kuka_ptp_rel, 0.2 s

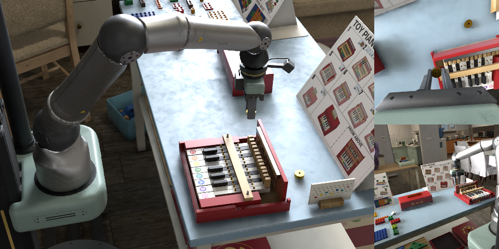R joints 47 32 61 98 -30 67 -146, 543 -23 128, 1 0 -100, -20 -98 0, 23. Torso joints 356. Base. Camera 122 -1170 1059, 17 76 -63, 98 -22 -1

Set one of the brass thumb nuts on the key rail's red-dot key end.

PTP_REL {A1 6.13, A2 -4.51, A3 2.62, A4 7.99, A5 2.55, A6 -4.36, A7 -1.41}
GRIP(0.0)
